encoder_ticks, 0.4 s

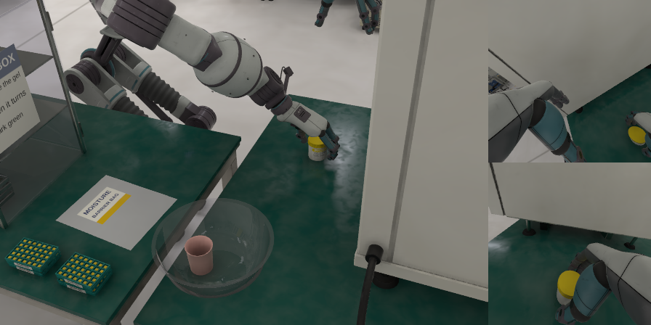R joints -26 134 30 122 26 -42 137, 718 -202 703, 11 32 -94, 95 -31 0, 83, tips 21 6 153, 30 109 155, 6 109 155. L joints 130 26 -75 109 62 -98 77, 736 -47 1012, 0 0 -100, -100 0 0, 119, tips 22 14 152, 30 -130 154, 6 -130 154. Torso joints 270. Camera 1087 -1463 1674, -34 71 -62, 92 40 -5
1749,3576,2391,3437,2340,1568,3611,83,21,6,153,30,109,155,6,109,155,3533,2349,1197,3290,2751,929,2919,119,22,14,152,30,-130,154,6,-130,154,270

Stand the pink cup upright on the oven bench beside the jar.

1773,3575,2386,3446,2361,1571,3599,84,21,6,153,30,111,155,6,111,155,3533,2350,1197,3291,2752,929,2920,119,22,14,152,30,-130,154,6,-130,154,270
